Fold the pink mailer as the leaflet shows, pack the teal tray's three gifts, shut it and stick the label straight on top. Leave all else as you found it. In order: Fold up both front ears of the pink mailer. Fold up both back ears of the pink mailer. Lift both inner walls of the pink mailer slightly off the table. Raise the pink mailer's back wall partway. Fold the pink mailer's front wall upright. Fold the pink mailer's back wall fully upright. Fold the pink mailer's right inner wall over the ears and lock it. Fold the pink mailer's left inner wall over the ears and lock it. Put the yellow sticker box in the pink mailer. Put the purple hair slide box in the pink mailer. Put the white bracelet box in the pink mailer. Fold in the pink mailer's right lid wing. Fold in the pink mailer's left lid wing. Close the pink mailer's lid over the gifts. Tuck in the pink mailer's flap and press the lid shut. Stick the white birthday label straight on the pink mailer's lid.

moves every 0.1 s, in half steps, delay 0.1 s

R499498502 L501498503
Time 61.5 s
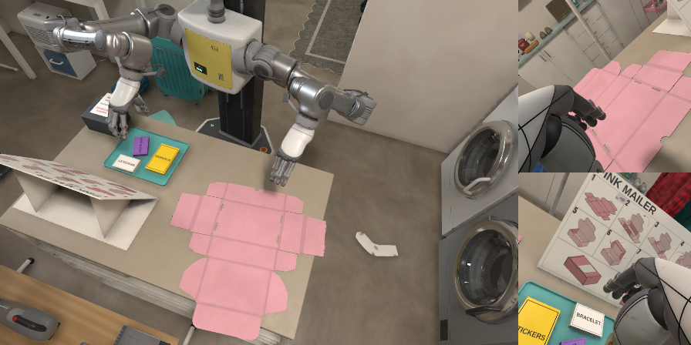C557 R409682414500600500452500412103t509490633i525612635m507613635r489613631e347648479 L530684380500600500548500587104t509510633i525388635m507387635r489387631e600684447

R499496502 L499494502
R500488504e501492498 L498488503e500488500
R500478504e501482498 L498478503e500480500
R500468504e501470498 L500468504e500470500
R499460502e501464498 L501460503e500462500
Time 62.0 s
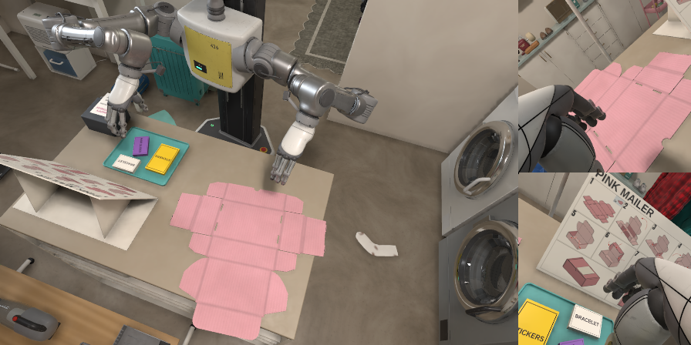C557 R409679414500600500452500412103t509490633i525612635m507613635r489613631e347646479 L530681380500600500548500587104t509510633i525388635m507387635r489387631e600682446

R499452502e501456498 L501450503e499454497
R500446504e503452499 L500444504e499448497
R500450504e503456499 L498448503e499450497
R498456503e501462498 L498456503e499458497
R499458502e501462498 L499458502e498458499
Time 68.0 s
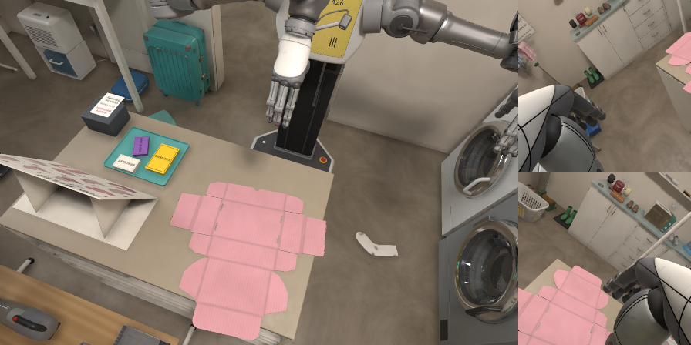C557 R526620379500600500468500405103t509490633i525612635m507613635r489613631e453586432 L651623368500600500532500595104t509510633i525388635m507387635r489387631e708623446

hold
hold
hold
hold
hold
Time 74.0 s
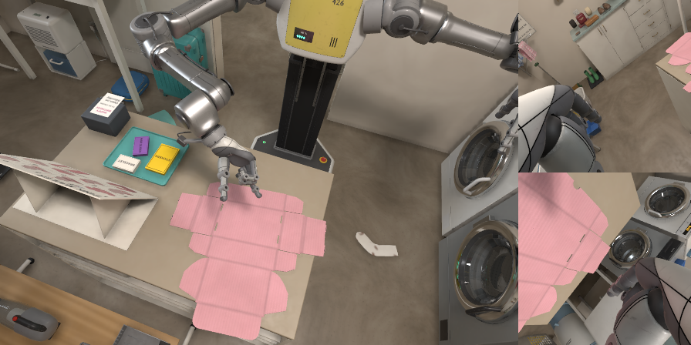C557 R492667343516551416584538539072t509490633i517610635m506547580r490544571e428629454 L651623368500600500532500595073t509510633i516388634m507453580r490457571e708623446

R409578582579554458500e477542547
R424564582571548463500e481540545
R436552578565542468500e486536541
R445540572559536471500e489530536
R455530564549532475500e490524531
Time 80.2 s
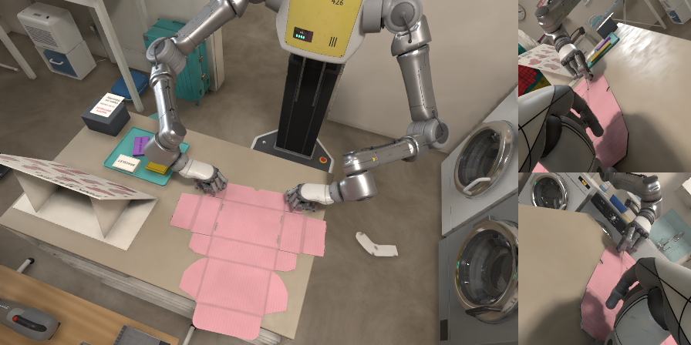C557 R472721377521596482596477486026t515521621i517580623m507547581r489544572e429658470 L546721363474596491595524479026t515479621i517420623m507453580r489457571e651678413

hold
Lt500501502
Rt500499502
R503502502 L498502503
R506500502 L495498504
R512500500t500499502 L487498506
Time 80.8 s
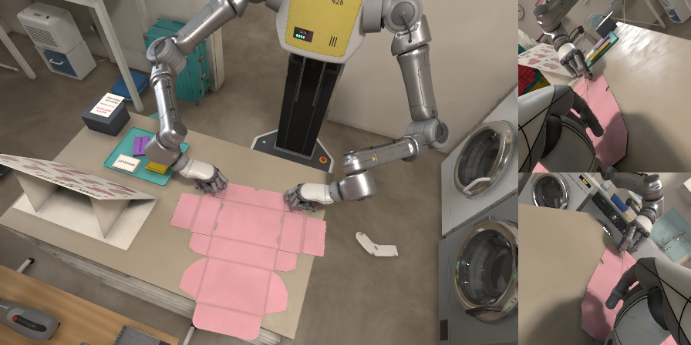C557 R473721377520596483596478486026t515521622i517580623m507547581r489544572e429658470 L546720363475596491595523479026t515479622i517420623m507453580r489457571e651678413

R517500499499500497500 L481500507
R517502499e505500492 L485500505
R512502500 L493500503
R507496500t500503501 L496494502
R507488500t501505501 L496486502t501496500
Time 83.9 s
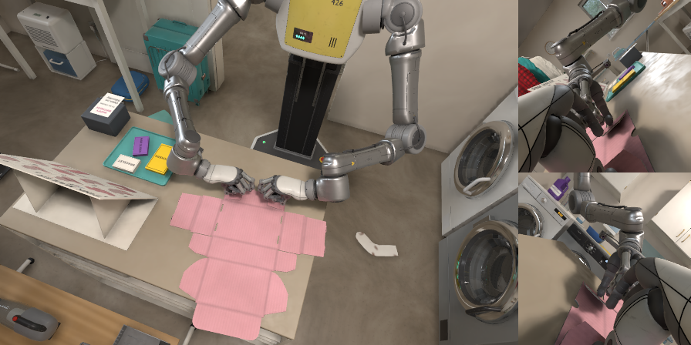C557 R498714372545587479588453490028t515519623i517580623m507547581r489544572e437666466 L520713368451587497585547478027t515480622i517420623m507453580r489457571e637684413

R469458508503502514500 L533458497497498486500
R451468509503502514500t500501500 L549468494497498486500
R440478512502502515500t500502499 L561478489497498486500t500499500
R450474511502502523500e470456509 L552476493497498479500
R470466509501504529500t500500499i500498500e468444501 L533468497492496471500t500498500i500501501
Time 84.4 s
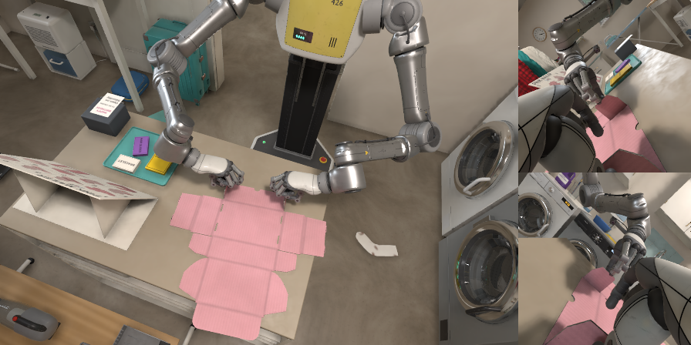C557 R485706375531593481593467488027t515521622i517580623m507547581r489544572e429656469 L533706366464593493592534479027t515480622i517420623m507453580r489457571e646677409

R488472511494506532500t501503500i501495500e472454506 L516472505482494472500t501495500i501504501
R499484513486506529500t501506500 L505484510476494478500t501492500i500505500
R505492515480506528500t502510500i501495500 L501492517472494480500t501495500i501505500
R508498517478506526500t500504500i500495500 L498496518470494483500t501495500i501505500
R511500516478506526500t500504500 L498500518469494485500t500498499i500503499
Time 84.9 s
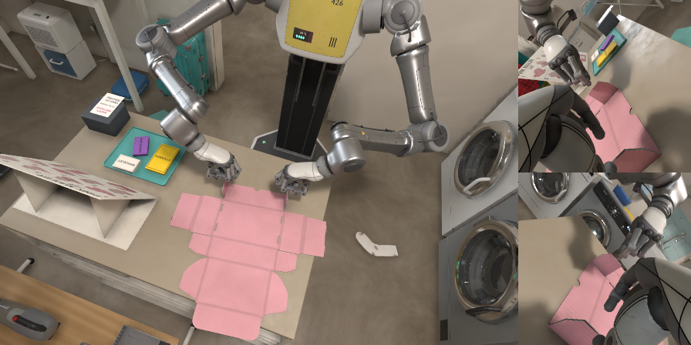C557 R483702377504595468598491484015t516529622i518574623m507547581r489544572e422648474 L536702367485595472597510480017t516472622i518426624m507453580r489457571e646675407

R510498514478506524500i500497499m500500499 L496500517471494486500t501490497i501510496m500500498r500500498
R508498510486504515500t500509498i501492497m500500497r500500497 L498500511480496490500t500498500i500502500m500500501r500500501
R503498507494502506500t500501500i500499500m499500500r500499500 Lt500495499i501505499m500500499r500500499
Rt500503500i500497500m499500500r500500499 Lt499503501i499497502m500500501r500500501
Rt499497501i499503502m500500502r500500501
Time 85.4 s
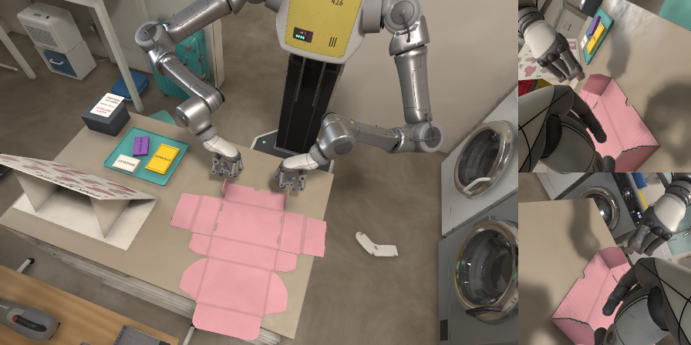C557 R484702379492591459598500482008t517533621i518569622m506547579r489543570e421649478 L535702369492590458598500482008t517467621i518432622m507453579r489457571e643677408

hold
Rr500500501
R502498501 L502498504
L502498504
hold
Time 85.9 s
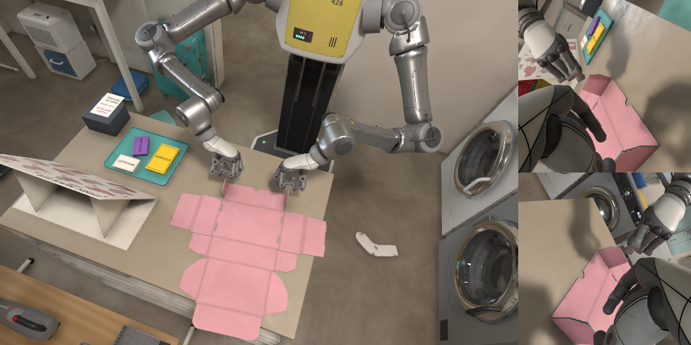C557 R484702378492591459598500482012t516531622i518571624m507547580r489543571e421649478 L535702369492591458598500482012t516469622i518429624m507453580r489457571e644677408

L501498503
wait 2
R502532501 L502532501
R502564501t500501500i500498500 L504564500t500499500i500502500
R501562503i500498499 L504564500t500500501i500501500
R501538503t500505499i501495498m500500499r500500499 L502538501t500497500i501504499m500500499r500500499
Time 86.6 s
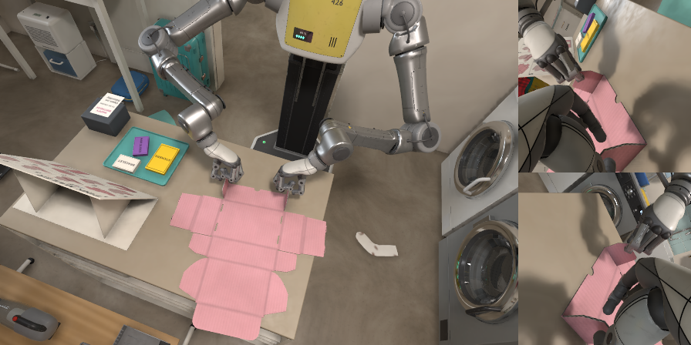C557 R484712378492591459598500482011t517531622i518570624m507547580r489543571e423654478 L536712369493591459598500482011t517469622i518430624m507453580r489457571e644681412

R502516504t500502500i500498500m500501500r500500501 L501516503t500499500i500501500m500500501r499500500
R502504504t500502499i500497499m500500499r500500499 Lt500499500i500501500m500500501r500500501
Rt500506498i501493498m500500497r500500497 Lt500495499i500505499m500500499r500500499
Rt500502501i500498501m500500501r501500500 Lt500499500i500501500m500499500r501500500
Rt500502501i500497501r500500501 Lt500496500i500504500
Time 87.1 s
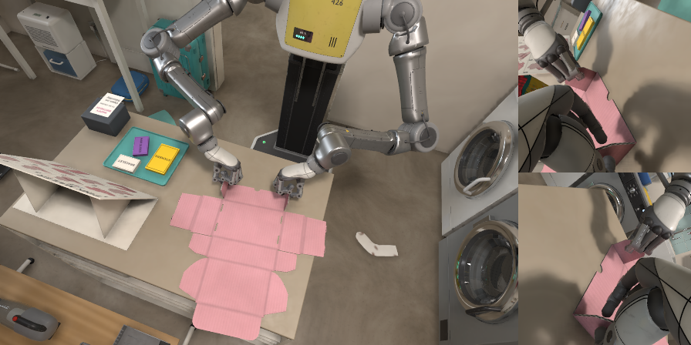C557 R484714378492591459598500482002t518537621i519563622m507547578r489543569e423656478 L536714369492591458598500482005t517465622i518434623m507453579r489457571e644682413

Rt500502502i500498502 Lt500496501i500504501m500500501r500500501
Rt501504500i501495500
Rt501505500i501495500 Lt501495500i501505500
R502498501t500501500i500495500 Lt501494500i501506500
Ri500495500 Lt500499500i501506500
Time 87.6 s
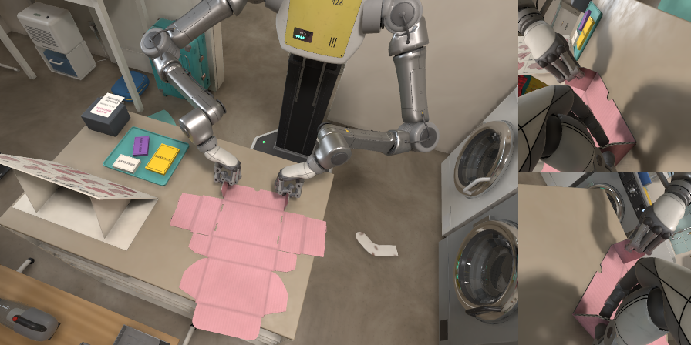C557 R484714378492591459598500482000t518539623i519559624m507547580r489543571e423655478 L536714369492591458598500482000t518461623i519440624m507453580r489457571e644682413

Rt500503499i500498499m500500499 Lt500498499i500503499
Rt501507498i501496497m500500497r500500498 Lt500495498i500502498m500500499r500500499
Rt501511496i502493495m500500496r500500497 Lt501490496i501506496m500500497r500500497
R505498503t501512495i502492495r500500497 Lt502486495i502509495m500500496
R511498512498502499500t501513495i501492495m500500497r500500497 L507498507500502500500t501487495r500500497
R518498524498504499500t501513496i501492496m500500497r500500497 L514498516500506500500t501487495m500500497r500500497
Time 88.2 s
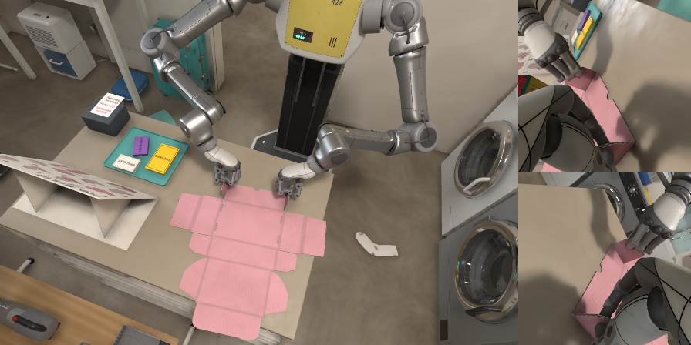C557 R484714378492591459598500482000t518541622i521555622m507548577r489544568e424656479 L536714369492591458598500482000t518459622i520445622m507452577r489457569e645682413

R530496538500508500500t501513495m500500497r500500497 L526498526500508500500t501487495m500500497r500500497
R540498552500510500500t501512495m500500497r500501497 L535498534500510500500t501487495m500500497r500500497
R546498558500512500500t501511495m500500497r500501497 L540498538500512500500t501488495i501508495m500500497r500499497
R543498556500510500500t501511496i501491495m500500497r500501497 L538498536502512501500e541492517
R534500543500508500500 L530500527502510501500t501489496i501509495m500500497r500499497e532494513
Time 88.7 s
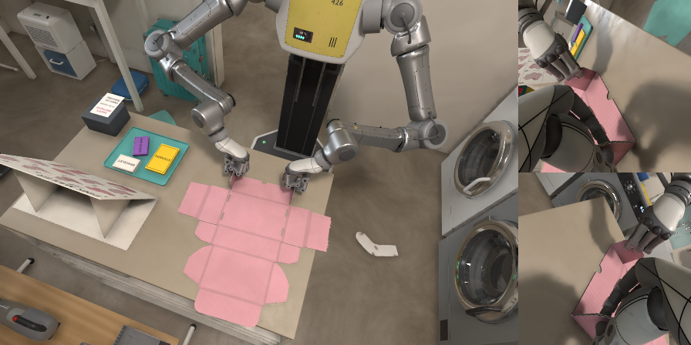C557 R493714390489591459596500473000t518542622i520556623m507548572r489545563e425664488 L543714376489590459596500473000t518457622i520444623m507452573r489456564e655680416

R524500530499506502500t501511496m500500497r500501498 L520500517500506500500e520492506
R512500515 L509500508t501489495m500500497r500499498
L504498505t501489495m500500497
R501500503t501511495m500500498r500501499 Lt501489495m500499497r500499499
Lt501489496r500499499
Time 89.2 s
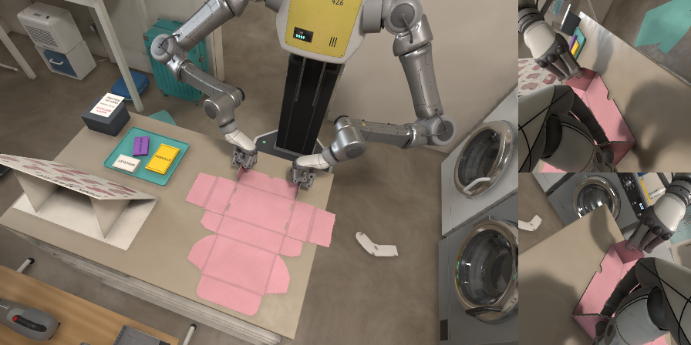C557 R497714395487590459595500470000t518542622i520556623m507548569r489546561e426667490 L547714380487591460595500470000t518457622i520444622m507452569r489454561e658679418

Rt501508497i502493497m500500499 Lt501492497i502507497
Rt500503499i500498499m500500501 Lt500497499i500502499m500501501
Rt500499500i499500500r500499501 Lt500501500i500499500r500501501
Ri499500500
Rt500499500i500501500 Lt500501500
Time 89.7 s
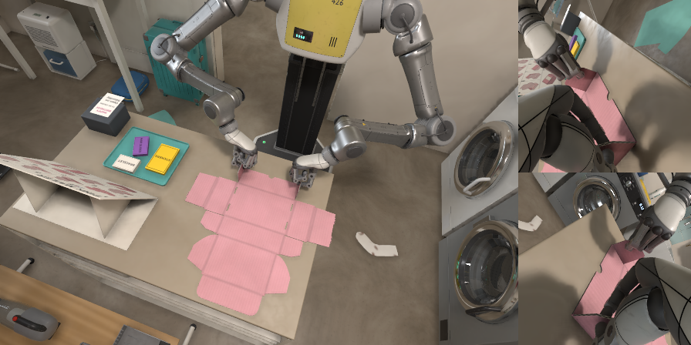C557 R497714395487590459595500470000t518540623i519557623m507548568r489546561e426667490 L547714380487591460595500470000t518459623i520442623m507452568r489454561e658679418

Li500499500
Rt500497500i500503500 Lt500503499i500497499
Rt499493500i499509500m500499503r500499503 Lt499507499i499492500m500500502r500501503
Rt498490500i498512500m500498505r500499506 Lt498510499i498489500m500500506r500501506
Rt498491500i498511500m500500506r500499506 Lt498509500i498490501m500502508r500501506
Rt499495499m500500507r500499506 Lm500501508r500501506
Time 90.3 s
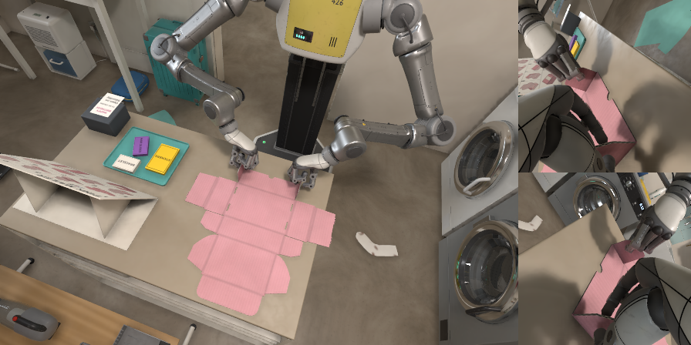C557 R497714395487590460595500470011t516531623i518569623m507547573r489544566e426667490 L547714380487591460595500470011t517469622i518431623m507453574r489456567e658679418

Rm500500506r500499504 Li500497501m499500506r500501504
R502494501t500499500i500502500m500500503r500500503 L500496500i500497500m499500503
R500474500t500498500i500503500m499500504r500500502 L500474500t500503500i500496500m500499504
R498452499502500497500m499500504 L501452498503500499500t500502500i500498500m500499504r500500501
R492450497509498487500t499495500i499505500m500500502 L505450492514504504500t499504500i499496500m500499502
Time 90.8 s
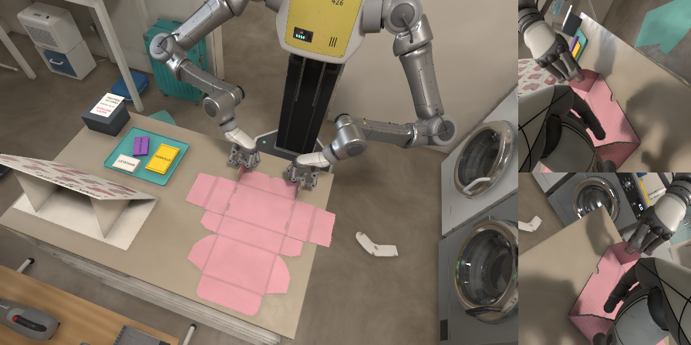C557 R497709395488591460595500470017t516527622i518574623m506547580r489544571e425664489 L547709379487591460595500470018t516473622i518425623m507453581r489457571e658676415

R484462495517494477500t499494500i499506500 L509464487527506510500t499506500i499494500
R481472493520494472500 L512472481534506514500i499495500m500500499
R479474489519494470500 L511474476534506514500
R471482472519494470500 L509480460532506513500
R463492455516494475500 L503490440529506511500
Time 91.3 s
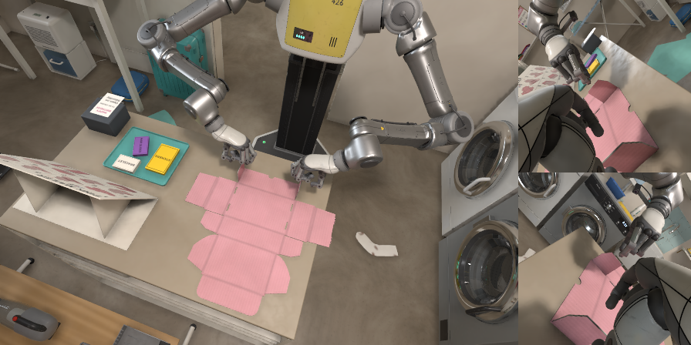C557 R493702393509596473595484473025t515522622i517580623m507547581r489543571e419653486 L549702375477596483593516467026t515479622i517420623m507453581r489457571e662667409

R459506434511496483500 L496508421519504507500
R456522420 L490522408
R457528415 L488530407
R455530414 L488530404
R455530414 L489530405
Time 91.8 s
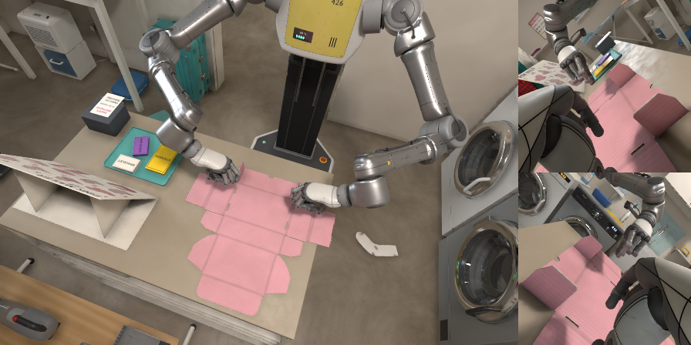C557 R481708372520596480594475475026t515522622i517580623m507547580r489543571e427653469 L546708351472596496591525467026t515479622i517420623m507453581r489457571e648663399

R453530413 L488530404
R453530413 L489530403
R459528419 L489528410
R476518452 L492518445
R493506486
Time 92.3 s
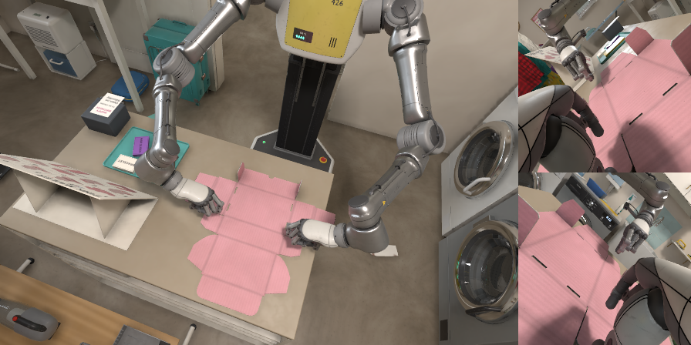C557 R471715351520596480593475475026t515522622i517580623m507547580r489543571e442653449 L543715328472596496591525467026t515479622i517420623m507453581r489457571e627659391

L503496502
hold
hold
hold
hold
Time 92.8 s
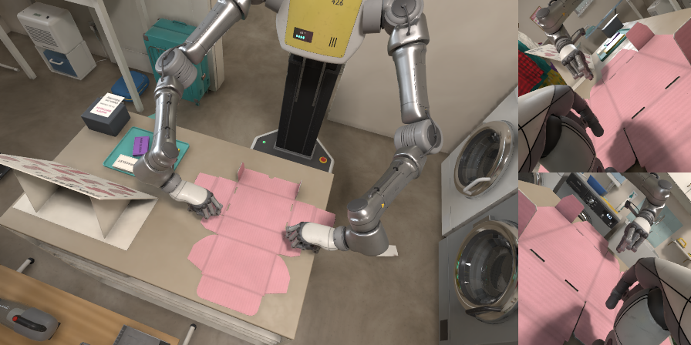C557 R470715351519596480594476474026t515522622i517580623m507547580r489543571e442653449 L543715328473596495591524467026t515479622i517420623m507453581r489457571e627659391

hold
R501496503 L501496503
hold
L499498502
hold
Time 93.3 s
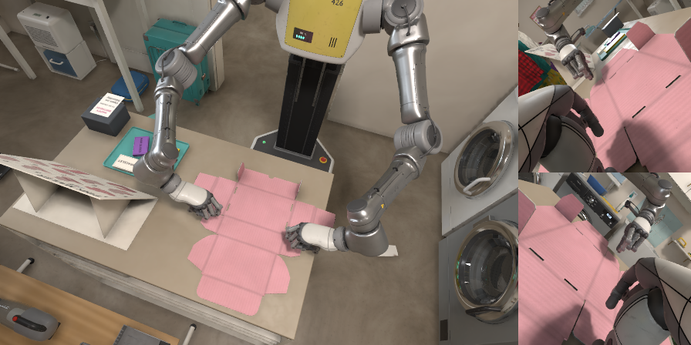C557 R470715351519596480594476474026t515522622i517580623m507547580r489543571e442653449 L543715327473596495591524467026t515479622i517420623m507453581r489457571e626659390

hold
R503514502 L497512505
R507528500 L496528507
R507528500 L494528506500498500500
R507516500 L494516506
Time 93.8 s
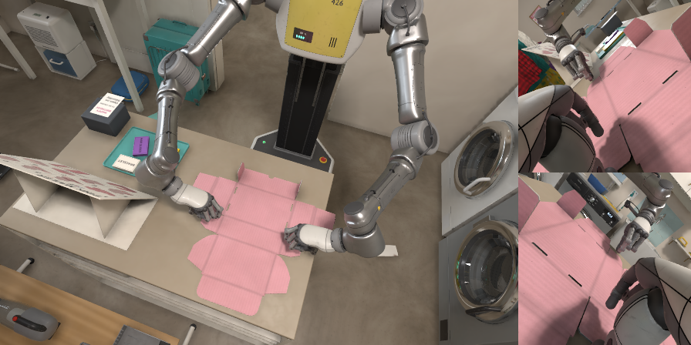C557 R471720350519596480594476474026t515522622i517580623m507547580r489543571e445655448 L542720328473596495591524468026t515479622i517420623m507453581r489457571e624661391

R512506500e514496485 L490506508
R519500500 L485500509
R515500498 L487500506
R510500499t500501501 L491500504t500498501
R507494500t501503501 L493492503
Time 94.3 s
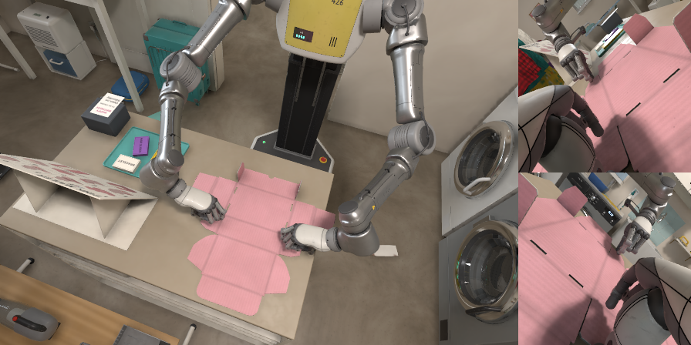C557 R473720350518596480594477474030t514518622i517580623m507547580r489543571e446655447 L540720329473596494592524468030t514483622i517420623m507453581r489457571e623661391

R507484500t501505501 L495484504t501495501
R507478500 L495478504t501494500
R508472503t501507499 L494472506t501493499
R512466503t501508499 L490466508t502492499
R517464499t502509499 L486464507t502491499
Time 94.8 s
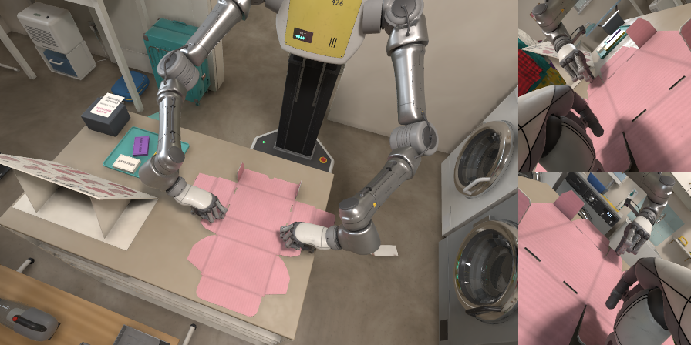C557 R474716349518596480594477474030t514517623i517580623m507547580r489543571e443653448 L539715329473596494592524468031t514483623i517420623m507453581r489457571e625660391

R524464496t502509498 L480464509t502490498
R528464494499500497500t502510498 L474464512t502490498
R536466492499500494500t502511498 L467466515501502506500t502490498
R544472490498498492500 L461474516502502508500t502490499
R547490490496498488500t501509500 L456490517504502512500
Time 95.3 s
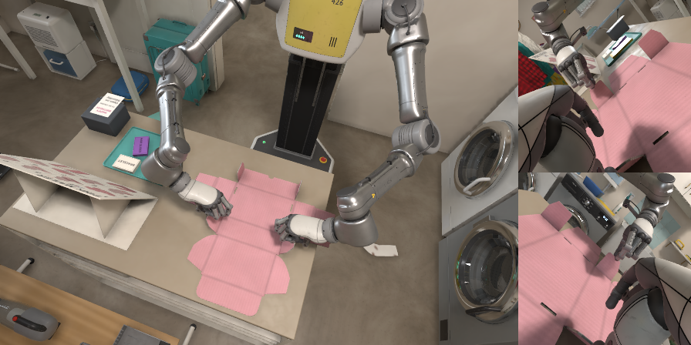C557 R481707347521596479593474475023t515524621i517580623m507547580r489543571e443651447 L532707331471596495591526468023t516475621i517420623m507453581r489457571e623658390

R547502490495498485500t501504500e529512481 L456502517505502515500
R547512490496498483500t500501500e536516478 L455512519506502516500t500500501
R545516489495498482500t500499501e544520476 L456518517505502518500t500502501
R541526491493498481500t500497501e548524476 L461526516505502518500t499503501
R532532494493498481500t499496501 L471532512505502518500t499504501
